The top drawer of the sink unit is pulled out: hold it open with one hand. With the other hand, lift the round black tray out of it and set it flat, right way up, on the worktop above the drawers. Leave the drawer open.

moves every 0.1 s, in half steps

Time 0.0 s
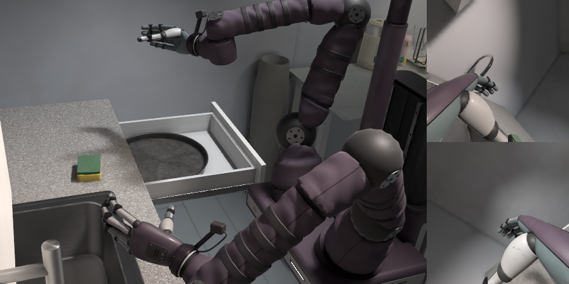C530 R457621615400505498498511599114t515476637i521609641m504609641r487610636l472611618e597590592 L472663469469505595590533528114t515524637i521391641m504391641r487390636l472389618e570606432

R502498501 L502498501
Re499498487
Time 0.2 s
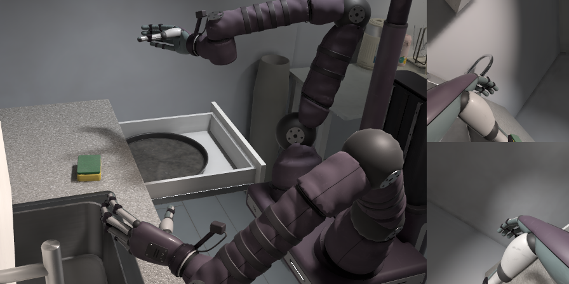C530 R457621615400505498498511599114t515476637i521609641m504609641r487610636l472611618e597590592 L472663469469505595590533528114t515524637i521391641m504391641r487390636l472389618e570606432

Re498494469
Re496490448
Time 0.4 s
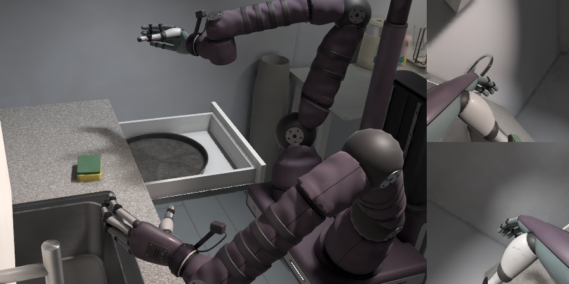C530 R457621615400505498498511599114t515476637i521609641m504609641r487610636l472611618e597589590 L472663469469505595590533528114t515524637i521391641m504391641r487390636l472389618e570606432

Re495488437
Re491488431
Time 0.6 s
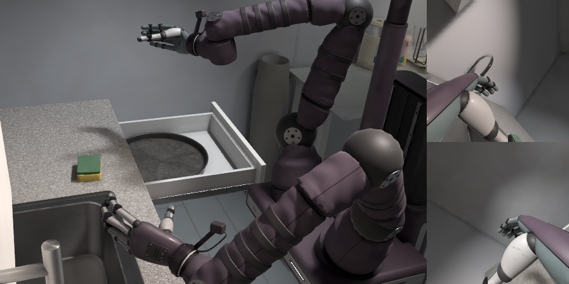C530 R457620615400505498498511599114t515476637i521609641m504609641r487610636l472611618e596589585 L472663469469505595590533528114t515524637i521391641m504391641r487390636l472389618e570606432

Re490490428
Re488492427
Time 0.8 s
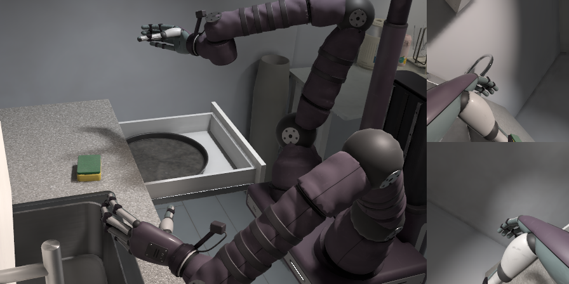C530 R457620615400505498498511599114t515476637i521609641m504609641r487610636l472611618e596588580 L472663469469505595590533528114t515524637i521391641m504391641r487390636l472389618e570606432

Re484494426
Re482496425
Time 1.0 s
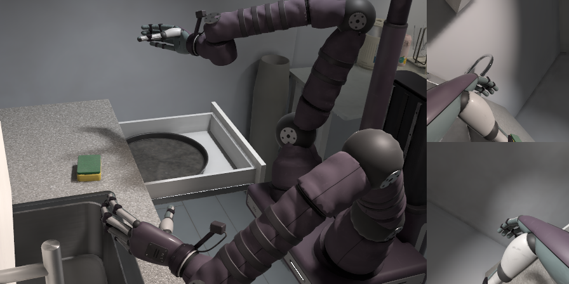C530 R457620615400504498498511599114t515476637i521609641m504609641r487610636l472611618e595587574 L472663469469505595590533528114t515524637i521391641m504391641r487390636l472389618e570606432

Re480498424
Re479500423
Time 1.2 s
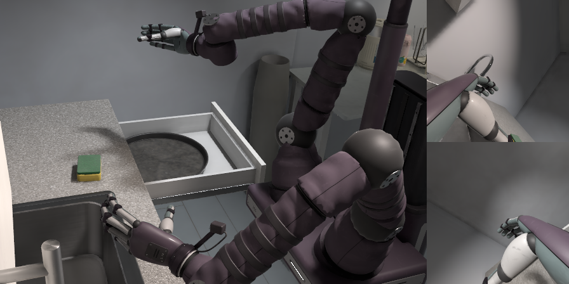C530 R457620615400504498498511599114t515476637i521609641m504609641r487610636l472611618e593587569 L472663469469505595590533528114t515524637i521391641m504391641r487390636l472389618e570606432

Re476502424
Re476504424
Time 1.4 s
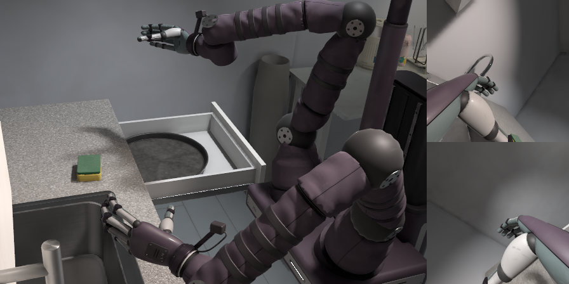C530 R457620615400504498498511599114t515476637i521609641m504609641r487610636l472611618e592587563 L472663469469505595590533528114t515524637i521391641m504391641r487390636l472389618e570606432

Rt500501500i500499500m500499500r500499500l500499500e474506428 Lt500499500i500501500m500501500r500501500l500501500
R510506511496502498500t500511502i500488500m500488500r500488500l501490503e478508434 L503502514497502503500t500489502i500512500m500512500r500512500l501510503
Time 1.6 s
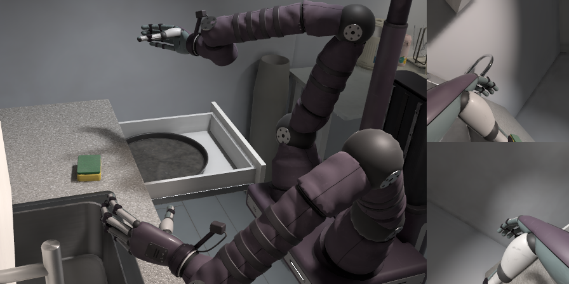C530 R457620615400505498498511599114t515477638i521608641m504608641r487609636l472609619e590587557 L472663469469505595590533528114t515523638i521392641m504392641r487391636l472391619e570606432

R522514525491506496500t500513502l501488502e481510442 L501506533492506508500t500487502l500512502
R541526546483512495500t500516501i500489500m500488500r500488500l500486501e479514432 L501514564486512513500t500484501i500511500m500512500r500512500l500514501
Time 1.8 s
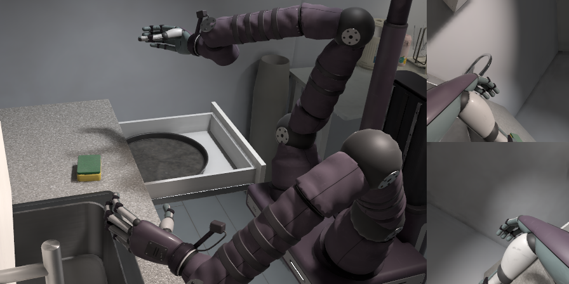C530 R458622617400506499500514599095t515488640i521598641m504598641r487599636l473599621e588588553 L472664471470506595590535526095t515512640i521402641m504402640r487401636l472401621e570606432

R560540567475518492500t500513500i500488500m500488500r500488500l500489500e461522409 L500520591479516517500t500487500i500512500m500512500r500512500l500511500
R575550583470522489500t500512500i500488500m500488500r500488500l500489500e432530386 L498526615475520522500t500488500i500512500m500512500r500512500l500512500
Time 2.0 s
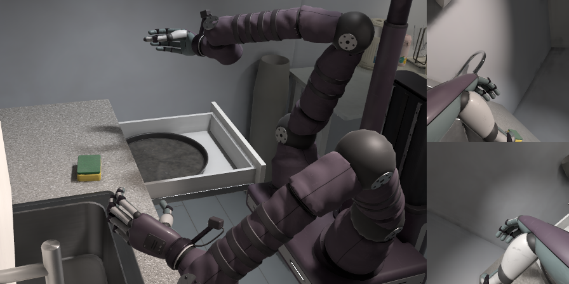C530 R463625622400508504505520598078t515497640i521590641m504590641r488590636l473591621e587589547 L472666478474510596589541520078t515503639i521410641m504410641r488410636l473409621e568607433

R585558591466524488500t500512500i500488500m500488500r500488500l500488500e402536384 L498530632471522527500t500488500i500512500m500512500r500512500l500512500
R592562594465524489500t500511500i500488500m500488500r500488500l500489500e394530408 L496532640468524528500t500489500i500512500m500512500r500512500l500511500
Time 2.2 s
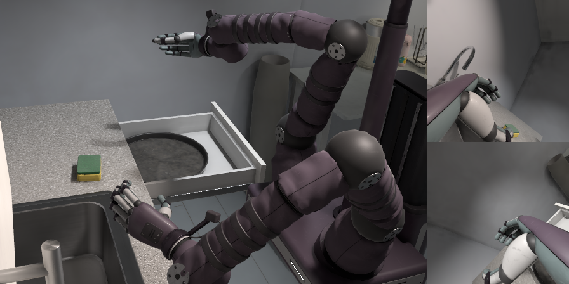C530 R469630630401512509512529595063t515505640i521582641m504582641r488583636l473583621e581592538 L472668488479516596587548511063t515495640i521418641m504418641r488417636l472418621e564608434

R596566596465524489500t500509500i500488500m500488500r500488500l500489500e401520446 L497532643468526530500t500491500i500512500m500512500r500512500l500512500
R599566595468524488500t500506500i500488500m500488500r500489500l500495500e419504485 L498530645468526530500t500494500i500512500m500512500r500511500l500505500
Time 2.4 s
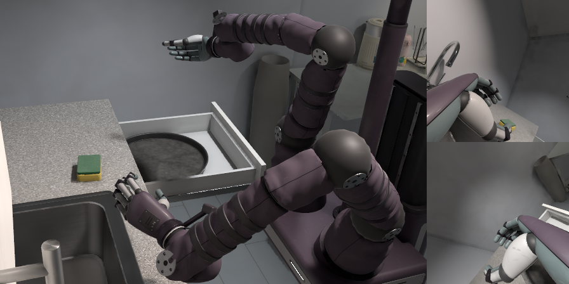C530 R476635637402515514519537591049t515510640i521574641m504574641r488575636l473576621e573593532 L471671499484523596583555501049t515490640i521426641m504426641r488425636l472425621e559609436

R601568594470522489500t500504500i500495500m500495500r500495500l500495500e438492517 L500532646468526530500t500496500i500505500m500505500r500505500l500505500
R603572590470520489500t500504500i500497500m500496500r500496500l500496500e455482539 L500532646466526529500t500496500i500504500m500503500r500504500
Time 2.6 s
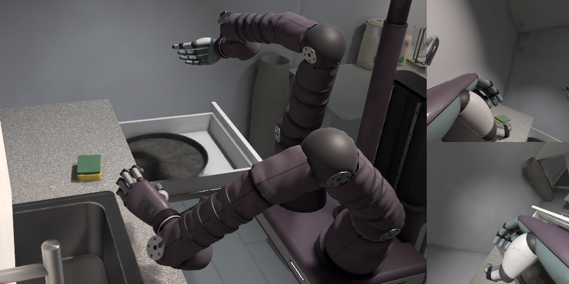C530 R484641645404520518525543586042t515513640i521570641m504570641r488571636l473574621e568593533 L471674510488530595578561490042t515487640i521430641m504430641r488429636l472427621e555610439

R604574586472520490500t500499500i500496499m500498499e466476553 L500532646466526529500t500501500i500504499m500502499
R605578580473520491500t500510498i500490497m500494498r500499500 L500532646466524529500t501490498i500510497m500506498r500501500
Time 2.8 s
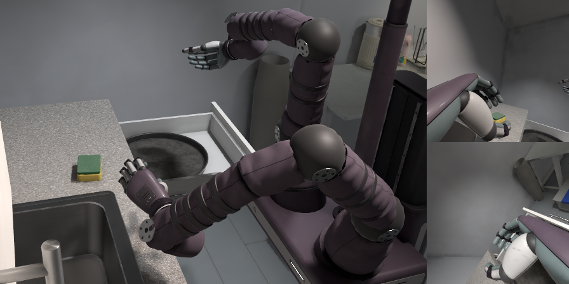C530 R492647651405524521531549581039t515514640i521567640m504568640r488569636l473572621e565591537 L471677522493538592573566479039t515486640i521433640m504432640r488431636l472428621e551611443

R606580572473518491500t500502500i500498500m500499500 L500532646468524530500t500498500i500501500m500501500
R607586566475518492500t500512499i500497500m500498500 L502534647468524530500t500488499i500503500m500502500
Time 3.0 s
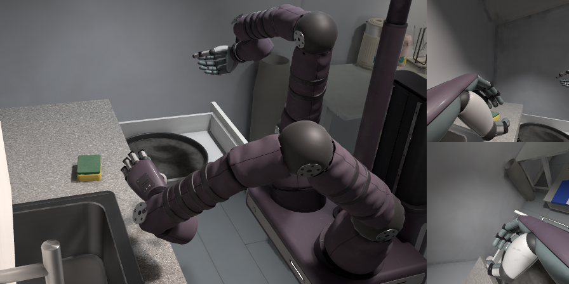C530 R500653657407527524536554576032t515518639i521564640m504566640r488569636l473572621e564589542 L471681533495545589566569469032t516482639i521436640m504433640r488431636l472428621e546612448

R609590560476518490500t500496501i500505502m500503501 L502532647468526530500t499504501i500495502m500497501
R608594553476518490500 L502532647468526530500i500496501
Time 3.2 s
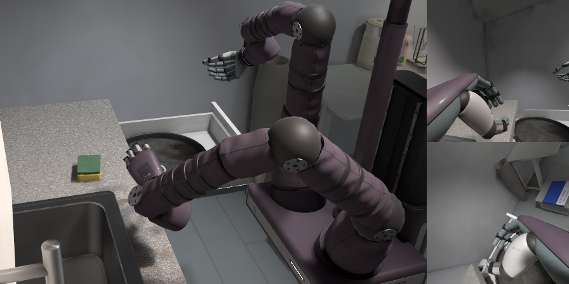C530 R508660662409531527540558571032t515519639i521566641m504567640r488569636l473572621e564587548 L471684544498552585558570458032t515481639i521434640m504432640r488431636l472428621e542613453

R608594547478516490500e494480589 L502532647468526530500
R609598540477516492500e497484592 L503534645468524530500t500502500
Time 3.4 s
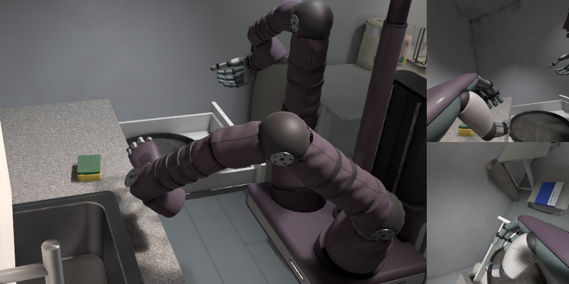C530 R516668666411535528545561565038t515515640i521568641m504569640r488569636l473572621e564585555 L471687555499559580549570448038t515484640i521432641m504431640r488431636l472428621e538614460

R609600536477516492500e499486598 L503532645468524530500
R609602530475518492500 L503534645468524530500
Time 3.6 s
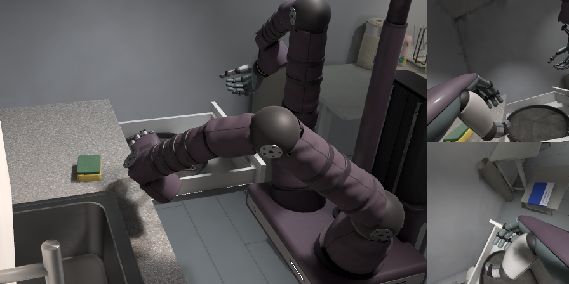C530 R524676669413539530549564560038t515515640i521568641m504569640r488569636l473572621e564584562 L471690566500566575540569439038t515485640i521432641m504431640r488431636l472428621e535615467

R608604523475518492500 L502532647467524531500
R606606511475518492500 L503538645466524529500e485514631
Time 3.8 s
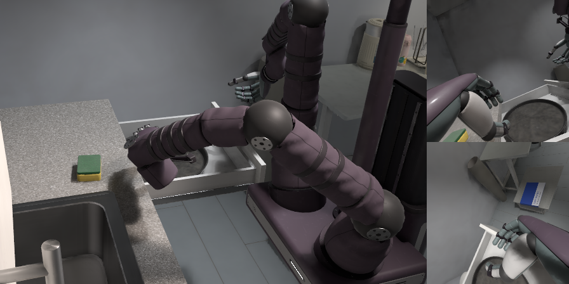C530 R533684671415543531553566553038t515515640i521568641m504569640r488569636l473572621e564583570 L471693577499573569530566431038t515485640i521432641m504431640r488431636l472428621e533616476

R606610502475518492500 L504542643464524528500
R603612494474518489500 L504556632461522525500
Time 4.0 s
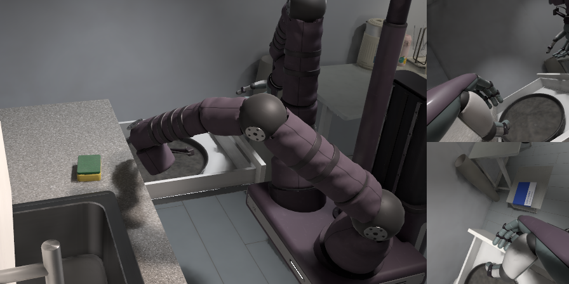C530 R541693672418547532557569546038t515515640i521568641m504569640r488569636l473572621e564583578 L471697588499579562520561423038t515485640i521432641m504431640r488431636l472428621e532617486

R600614486474518489500 L504572622457518519500
R588618483474518489500 L502584601457514514500
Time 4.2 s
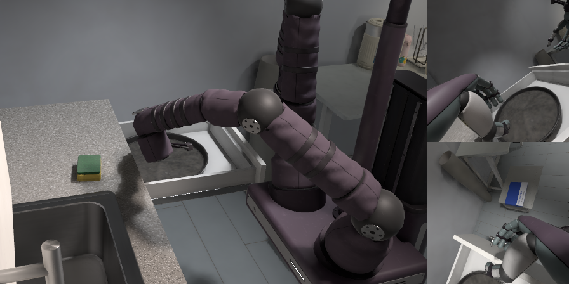C530 R548702671421551533561570538038t515515640i521568641m504569640r488569636l473572621e563584586 L471703597498585552514552416038t515485640i521432641m504431640r488431636l472428621e532620498

R576626485475518492500 L500590581457508508500
R551628492479514493500 L500580556463504506500
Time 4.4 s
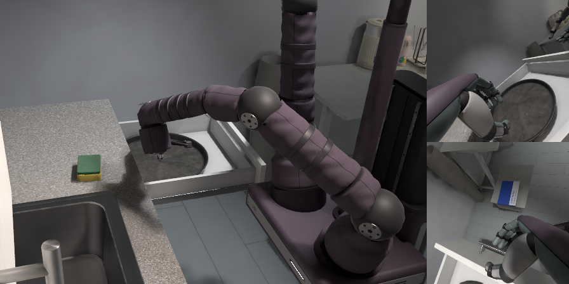C530 R554712670423555533564571531038t515515640i521568641m504569640r488569636l473572621e562586596 L471711603497591542510542410038t515485640i521432641m504431640r488431636l472428621e532623508

R529624499485510494500 L500566535471502503500
R507606503491506496500 L500544520
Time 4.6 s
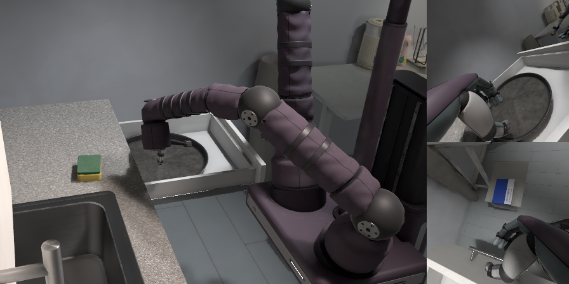C530 R556722670425557532565571526038t515515640i521568641m504569640r488569636l473572621e561590607 L471716605497594535510535407038t515485640i521432641m504431640r488431636l472428621e534626516

R496580505 L499524506491500501500
R491550505
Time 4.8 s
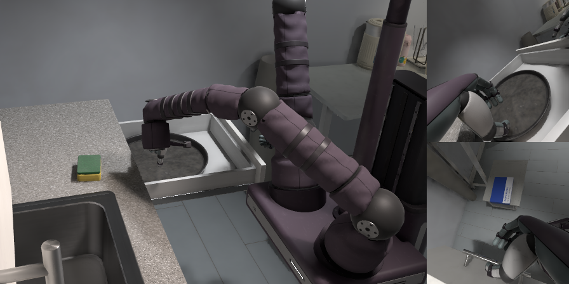C530 R555729671425558532566571525038t515515640i521568641m504569640r488569636l473572621e559595616 L470718606497594533510533406038t515485640i521432641m504431640r488431636l472428621e534628518

R493526501
hold
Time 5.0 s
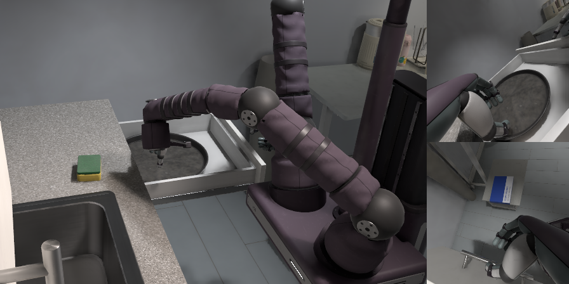C530 R555731671426558532566571524038t515515640i521568641m504569640r488569636l473572621e559597619 L470718606497594533510533406038t515485640i521432641m504431640r488431636l472428621e534628519

L503498499
hold
hold
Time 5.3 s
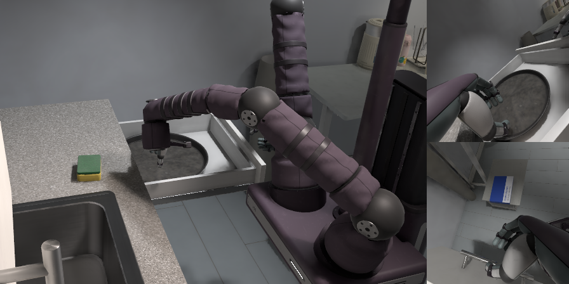C530 R555731671426558532566571524038t515515640i521568641m504569640r488569636l473572621e559597620 L471718606497594533510533406038t515485640i521432641m504431640r488431636l472428621e534628519

hold
R503498499
hold
R503496499 L503496497
hold
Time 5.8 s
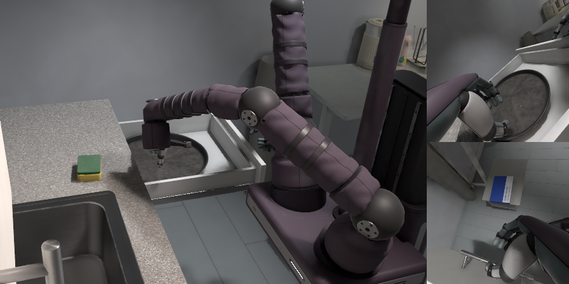C530 R555731671426558532566571524038t515515640i521568641m504569640r488569636l473572621e559597620 L471718606497594533510533406038t515485640i521432641m504431640r488431636l472428621e534628519

hold
hold
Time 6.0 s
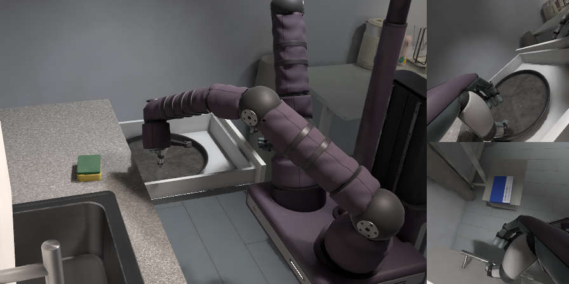C530 R555731671426558532566571524038t515515640i521568641m504569640r488569636l473572621e559597620 L471718606497594533510533406038t515485640i521432641m504431640r488431636l472428621e534628519

R498500499t500501500m500499500r500499500l500499500 L501502498497500501500t500499500i500502500m500501500r500501500l500501500
R484508502 L501512498491500501500t500495500i500506500m500505500r500505500l500505500
